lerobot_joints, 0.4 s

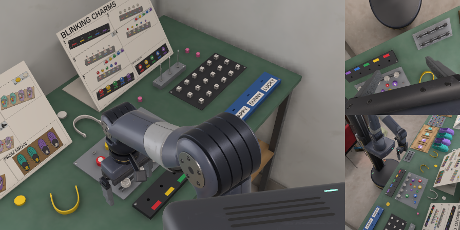R joints 7 19 98 0 64 -8, 433 -45 997, -1 0 -100, -1 100 0, 110. Torso joints 490. Base. Camera -89 304 1874, 51 -48 -71, -69 -73 0
{"j1.pos": 7.0, "j2.pos": 19.0, "j3.pos": 97.7, "j4.pos": 0.1, "j5.pos": 63.5, "j6.pos": -7.7, "grip.pos": 100, "t1.pos": 489.6, "forward.pos": 0.0, "left.pos": 0.0, "turn_left.pos": 0.0}

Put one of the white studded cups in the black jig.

{"j1.pos": 7.0, "j2.pos": 19.1, "j3.pos": 97.7, "j4.pos": 0.1, "j5.pos": 63.5, "j6.pos": -7.8, "grip.pos": 100, "t1.pos": 489.6, "forward.pos": 17.6, "left.pos": -118.2, "turn_left.pos": 3.9}
